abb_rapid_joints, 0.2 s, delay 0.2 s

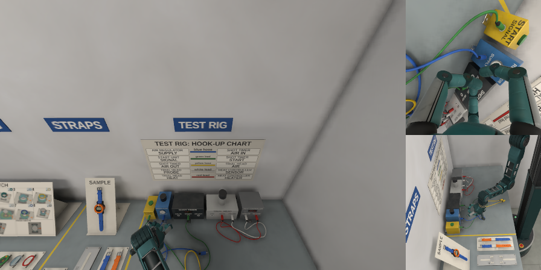R joints -42 5 102 -4 -101 46, 441 210 883, 72 -5 -69, 68 -8 73, 18, tips 0 8 125, 19 11 141, -19 11 141. Torso joints 753. Base. Head 0 33. Camera 119 0 1668, 84 0 -55, 0 -100 0
MoveAbsJ [-41.6,4.7,102.2,-3.8,-101.3,46.0], vmax, fine, tool0;
g_MoveTo 17.8;
Set_thumb [0.0,8.5,125.2];
Set_index [18.7,10.8,141.3];
Set_middle [-18.7,10.8,141.3];
Set_torso [752.9];
Set_base [0.0,0.0,0.0];
Set_head [0.0,33.2];

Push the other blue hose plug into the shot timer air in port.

MoveAbsJ [-39.9,-0.4,109.4,-3.6,-102.1,61.4], vmax, fine, tool0;
g_MoveTo 30.3;
Set_thumb [0.0,-22.6,136.8];
Set_index [20.4,11.7,136.9];
Set_middle [-20.6,11.9,136.8];
